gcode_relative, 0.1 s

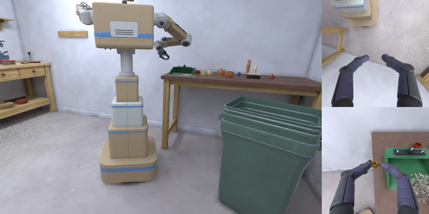R 387 -378 1020, 73 -43 -53, -50 -86 0, 18, tips 0 -16 146, 0 20 146. L 365 200 1111, 0 1 -100, 1 100 1, 30, tips 0 23 146, 0 -23 147. Base. Camera -1492 -106 1116, 94 -12 -32, -12 -99 2

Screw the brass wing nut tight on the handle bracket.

T1 G91 G1 X0.0 Y0.0 Z0.0 A0.0 B0.0 C0.0 S3.6
T2 G91 G1 X0.1 Y-0.3 Z0.0
M100 (base) -14.6 -5.0 -2.1
